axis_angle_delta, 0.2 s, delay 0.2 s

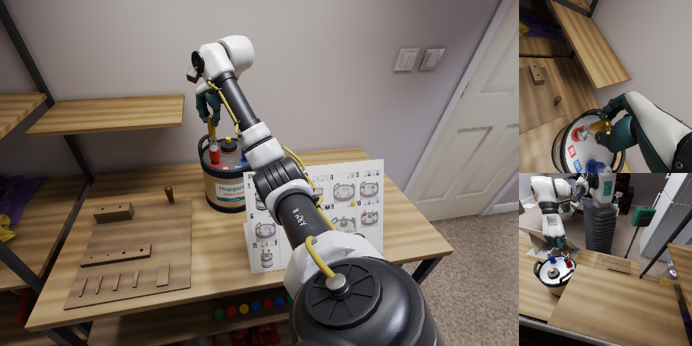R 540 -562 351, -1 -1 -100, 98 -20 0, 23, tips 15 28 124, 24 66 126, 6 65 125, -9 40 64, -21 39 57. Base. Head -56 38. Camera 52 -78 699, 42 -65 -63, -83 -56 2

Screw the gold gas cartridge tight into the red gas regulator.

position: 0.2 -0.1 0.0; rotation: 0.01 -0.01 1.00 36.0; gripper: 0.1; thumb: 0.0 0.5 0.0; index: 0.0 -0.8 0.0; middle: 0.1 -0.5 0.0; ring: 0.0 0.0 0.2; little: 0.0 0.0 0.2
base: 0.0 0.0 0.0
